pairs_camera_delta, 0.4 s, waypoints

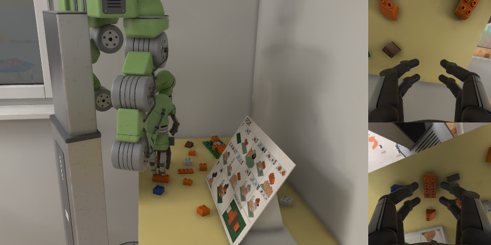R -89 179 1321, -1 95 32, 20 -31 93, 42, tips 18 -29 146, 18 29 147, -18 28 146, -18 -28 146. L -87 46 1635, -1 94 33, -96 8 -26, 42, tips 19 29 147, 18 -29 147, -18 -29 147, -18 28 146. Base. Camera 654, 1 -94 -33

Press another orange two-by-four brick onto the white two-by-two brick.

R: position x=-1 y=+2 z=+1 grip=+1 thumb thumb_x=+0 thumb_y=+0 thumb_z=+0 index index_x=+0 index_y=+1 index_z=+0 middle middle_x=+0 middle_y=+0 middle_z=+0 ring ring_x=+0 ring_y=+0 ring_z=+0 | L: position x=+0 y=+0 z=+1 grip=-1 thumb thumb_x=+0 thumb_y=+1 thumb_z=+0 index index_x=+0 index_y=+1 index_z=+0 middle middle_x=+0 middle_y=+0 middle_z=+0 ring ring_x=+0 ring_y=+0 ring_z=+0 | base forward=+0 left=-1 turn_left=+0.0
